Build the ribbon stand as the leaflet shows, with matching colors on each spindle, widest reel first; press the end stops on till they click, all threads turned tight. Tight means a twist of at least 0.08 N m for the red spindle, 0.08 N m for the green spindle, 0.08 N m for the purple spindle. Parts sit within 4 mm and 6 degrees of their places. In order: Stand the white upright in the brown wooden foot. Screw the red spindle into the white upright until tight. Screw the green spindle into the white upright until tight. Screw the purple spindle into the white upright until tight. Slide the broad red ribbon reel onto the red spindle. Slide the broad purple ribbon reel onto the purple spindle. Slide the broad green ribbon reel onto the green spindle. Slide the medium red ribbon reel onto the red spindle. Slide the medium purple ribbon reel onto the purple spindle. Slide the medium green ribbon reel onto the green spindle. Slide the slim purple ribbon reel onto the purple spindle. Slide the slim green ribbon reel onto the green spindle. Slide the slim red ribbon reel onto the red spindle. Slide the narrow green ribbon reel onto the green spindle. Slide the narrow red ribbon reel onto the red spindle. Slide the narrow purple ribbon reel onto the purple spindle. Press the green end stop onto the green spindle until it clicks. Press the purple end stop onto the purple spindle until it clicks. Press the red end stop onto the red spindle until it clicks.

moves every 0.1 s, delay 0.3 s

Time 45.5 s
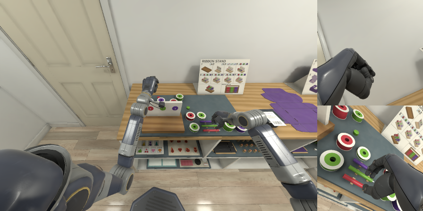C545 R584633342500600500499500600019t516530624i524564625m506564625r490540565l479539559e610605245 L496591391533544584496589455000t521456580i518452625m506456574r490460566l478461560e459632272 E514545

R500499499 L493506491497515510500
L492504491496516511500
L492503490496516510500
L491503490495515509500
L491503490495515509500
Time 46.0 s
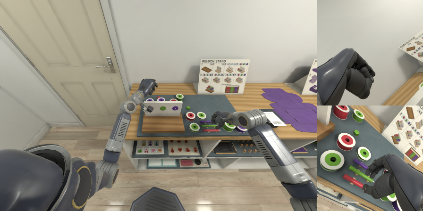C545 R584633342500600500498500600022t515528625i524565625m506565625r490540566l479539560e611604245 L494596388543553573467585458000t521456580i518452625m506456574r490460566l478461560e442630277 E514545

L490503490494515510500
L490502490494514509500
L490502490494514509500
L490502489493515509500e481483520
L490501489493515508500
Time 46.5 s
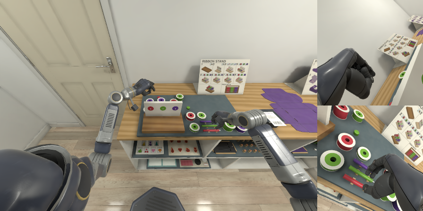C545 R584633342500600500498500600022t515528625i524565625m506565625r490540566l479539560e611604245 L489599382551569551439571465000t521456580i518452625m506456574r490460566l478461560e432624286 E514545

L489501489493514508500
L490501489492514508500
L490502489492515508500
L491501489492515508500
L491501489493514508500
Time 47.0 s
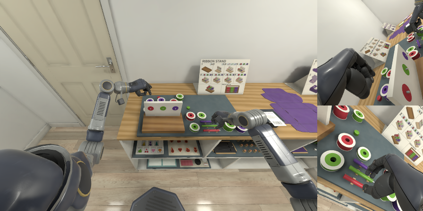C545 R584633342500600500498500600022t515528625i524565625m506565625r490540566l479539560e611604245 L483601375549583527420556476000t521456580i518452625m506456574r490460566l478461560e423615295 E514545

L492500491494511506500
L495500493496508504500e492484510
L498500496498504503500
L498499498499501501500
hold
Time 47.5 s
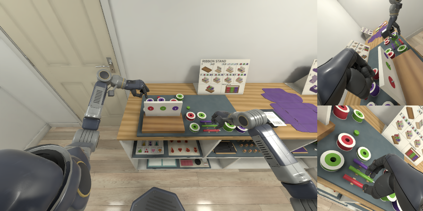C545 R584633342500600500498500600022t515528625i524565625m506565625r490540566l479539560e611604245 L479602370543590507411544489000t521456580i518452625m506456574r490460566l478461560e420607302 E514545

hold
R501509498 L502507500
R502519497 L503514500
R502524498 L502515500
R501522499500500499500 L500511499
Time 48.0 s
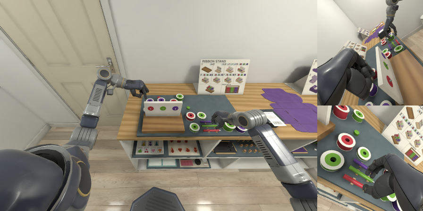C545 R585635342500600500498500600022t515528625i524565625m506565625r490540566l479539560e610605244 L478603369542591504410542490000t521456580i518452625m506456574r490460566l478461560e419605303 E514545

R501517499 L500510499
R500511498500500500500 L500510499
R500509499 L500511499i499499500
R500509500t500505500i500496500m500496500 L500514499
R500506501t500506500 L501515500i499499500
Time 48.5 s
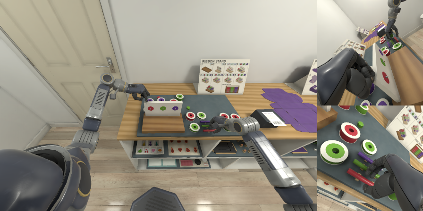C545 R585645342500600500498500600022t515528625i524565625m506565625r490540566l479539560e608610242 L479609369542590505410543491000t521456580i518452625m506456574r490460566l478461560e420608301 E514545

R500503501t500506500i500495500m500495500 Li499498501
Rt500506500i500501500m500501500
Rt500505500m500502500 Li501505499
Rt500505500 Li501506498
Rt501504498i500496499m500497499r500500499 Li501505498
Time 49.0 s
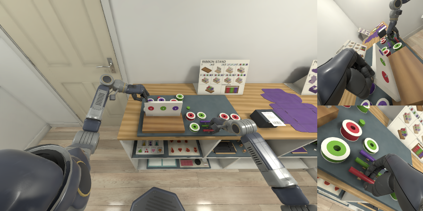C545 R586648343500600500498500600012t515535625i524562626m506562625r490540566l479539560e607611243 L478610370544590505411544491000t521456580i517448626m506456574r490460566l478461560e420609302 E514545

Rt501511496i499492498m500493498r500500497l500500498 Li501505498
Rt502518492i498488497m500489496
Rt502519492m499489496r500500497l500500497 Li501505498
Rt502519492r500500497 Li501506498
R500501500r500500497l501500498
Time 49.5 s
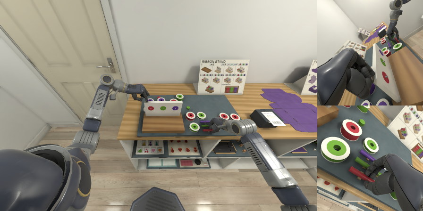C545 R585648343500600500498500600009t515538624i524562625m506562625r490540564l479539558e606611243 L479609370544590505411544491000t521456580i517450625m506456574r490460566l478461560e420609302 E514545

R500497500m500490496r500500497l501501498
R500491500r500500497l501501498e506494503 Li501506498
R496488501497503503500l500500498e506492508 Li501507498
R491490502494506507500r500501497l500500498
R487491504491508510500
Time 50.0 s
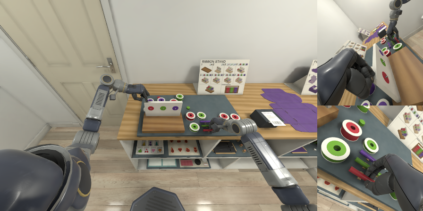C545 R585647342500600500498500600008t515539624i523562626m506561625r491540560l479540555e606611243 L479609370544590505411544491000t521456580i517451625m506456574r490460566l478461560e420608302 E514545

R484491504489509511500
R481491504489511511500r499501499l500501499
R478491504489512510500
R476490504489512509500
R475491504489512508500r500502499l500501499e495490524
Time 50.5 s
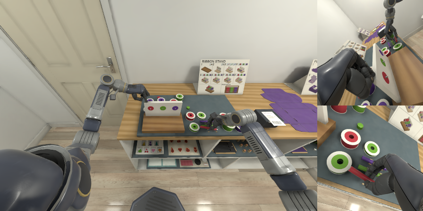C545 R577641343481597485513518598008t515539624i523562626m506561625r490541557l479540552e607606253 L479609370544590505411544491000t521456580i517453624m506456574r490460566l478461560e420608302 E514545

R472492504489513508500
R469491504489514507500 Li501504498
R467492503490514506500
R465492503490515505500
R462493503491516504500e485494523
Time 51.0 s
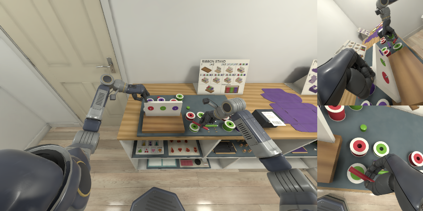C545 R563636344463589473529539587008t515539624i523562626m506561625r490543556l478542551e604603264 L479609370544590505411544491000t521456580i517453624m506456574r490460566l478461560e420609302 E514545

R460493503491516503500
R459493503492516502500
R457493502492517502500
R456494501493518502500
R455494502493518501500e474493521
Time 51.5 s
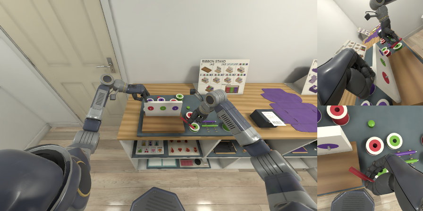C545 R540631346446580472551557565008t515539624i523562626m506561625r490543556l478542551e593599279 L479609370544590505411544491000t521456580i518453624m506456574r490460566l478461560e420609302 E514545

R455494501494518500500e473492520 Li500503499
R454494501494518501500t501517493i499489496e470493518
R454494500494518501500
R455494500495518501500 Li500503499
R457494500495518502500
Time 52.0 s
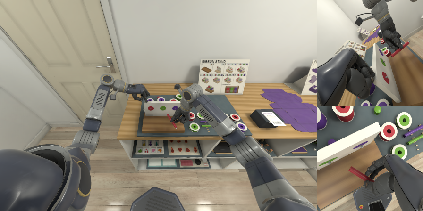C545 R518628346438576481566564539008t515539624i523562626m506561625r490543556l478542551e581597288 L479610370544590505411544491000t521456580i517453624m506456574r490460566l478461560e420609302 E514545

R458494500495517502500
R465494500495515502500 Li500503499
R474496500496511502500
R486498505498506501500
R496499511e494491505
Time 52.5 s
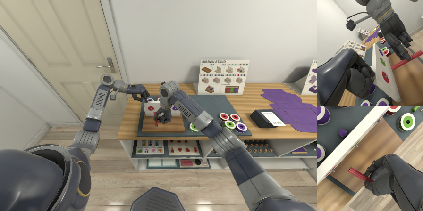C545 R493624346432573495573568509008t515538624i524561625m506561625r490543556l478542551e563594295 L479610370544590505411544491000t521456580i517451625m506456574r490460566l478461560e420609302 E514545

R500500510e499492504
R501500504
hold
hold
Rt503518493i498491497m499490495
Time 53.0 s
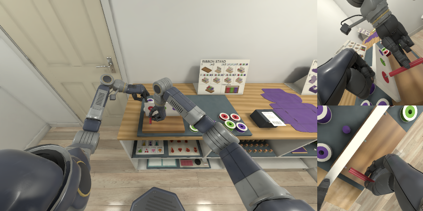C545 R488623350431572499572569501008t515538624i524561625m506561625r490543556l478542551e556590298 L479610370544590505411544491000t521456580i517451625m506456574r490460566l478461560e420609302 E514545

hold
R501501501
R501501502
hold
R501500500
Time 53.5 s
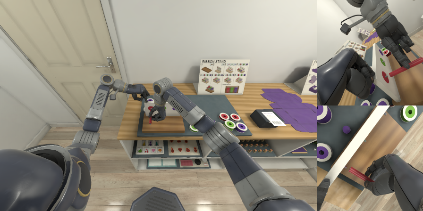C545 R488623349431572499572569501008t515538624i524561625m506561624r490543556l478542551e556590298 L479610370544590505411544491000t521456580i517451625m506456574r490460566l478461560e420609302 E514545

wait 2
R500499502
R500498503501501500500 Li500504499
R499497503
Li500505498
Li501506498
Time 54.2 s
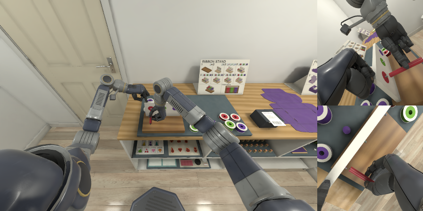C545 R488623350431572499572569501008t515538624i524561625m506561624r490543556l478542551e556590298 L479610370544590505411544491000t521456580i517451625m506456574r490460566l478461560e420609302 E514545

Li501507497
hold
Li501507497
R501500501
R501500501500499501500 Li501508497
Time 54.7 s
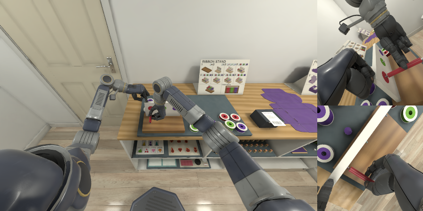C545 R487622351431572500572569501008t515538624i524561625m506561624r490543556l478542551e555589298 L479609370544590505411544491000t521456580i517450625m506456574r490460566l478461560e420609302 E514545

R500500502
R501500503
R501500503t501518493 Li501509497
R500500503
R500500504500500501500
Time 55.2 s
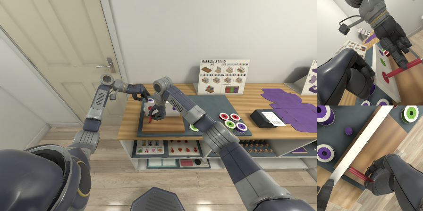C545 R487622351430572499572570502008t515538624i524561625m506561624r490543556l478542551e555589298 L479609370544590505411544491000t521456580i517451625m506456574r490460566l478461560e420609302 E514545

R502501503500500507500
R503502503500500513500
R504503503500500516500
R504503502500500517500
R503503502500501517500
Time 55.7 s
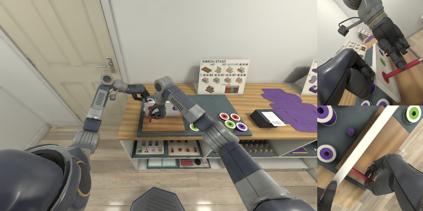C545 R487622353427569499569573502008t514538624i523561625m506561624r490543556l478542551e556590298 L479609370544590505411544491000t521456580i517451625m506456574r490460566l478461560e420609302 E514545

R503503502500501517500
R503503502501500517500
R503503502501500517500
R503503502500501517500i499490496m500492497
R503503501500501516500
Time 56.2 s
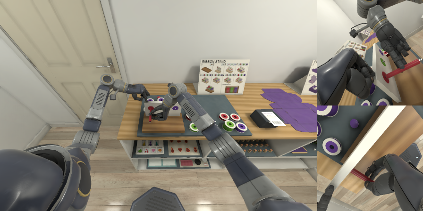C545 R488623353410543499543590501008t514538624i523561625m506560624r490543556l478542551e563600292 L479609370544590506411544491000t521456580i517452625m506456574r490460566l478461560e420609302 E514545

R502502499500500510500
R501501496e505504495
R501500497
R501500498500500500500
hold
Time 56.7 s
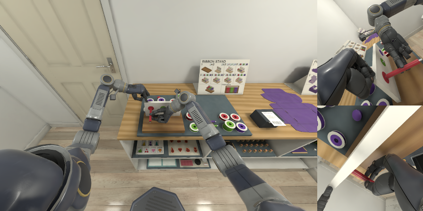C545 R488623352401517499517599501007t515538624i524561625m506560624r490543556l478542551e566609284 L479609370544590505411544491000t521456580i517452625m506456574r490460566l478461560e420609302 E514545

hold
R500500500499500498500t501509497i499495498m500495498
R499501502498500496500t500499500i500501500m500500501
Rt500497501i500503501m500503501 Li501507497
R497501499t501496500i500504500m500504500
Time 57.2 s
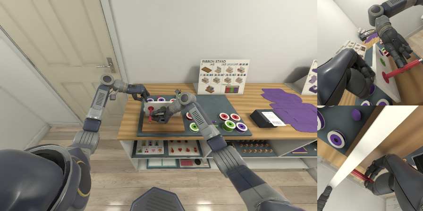C545 R489623352402517499517598501005t515540624i524560624m506560624r490543556l478542551e566609284 L479609370544590505411544491000t521456580i517452625m506456574r490460566l478461560e420609302 E514545

R494501497t501496500i500505500m500505500
R491503497t500489500i500508500m500508500r500499502l500499501 Li502509496
R486509497t500485500i500509501m500509501r500497503l501497503
R484517498t500489500i500505500m500505500r500499505l500499504
R493527499t500495500i500502500r500499503l500499503 Li501509496
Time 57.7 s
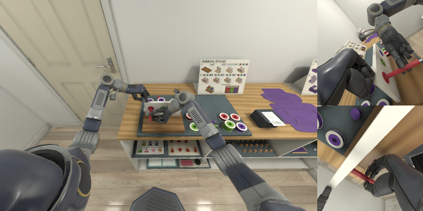C545 R487624352402520499520598500016t515534624i524565624m506565625r490543556l478542551e566608285 L479609370544590505411544491000t521456580i517451625m506456574r490460566l478461560e420609302 E514545

R504531499r500500502l500501504 Li501510495
R511520499t500502500r500500502
R514514500t501508500m501505501r500500502 Li502510496
R516508501498500499500t501512500m500511502r500500502l500500501 Li501509497
R519504501t500515499m500513502r500500502 Li502511496
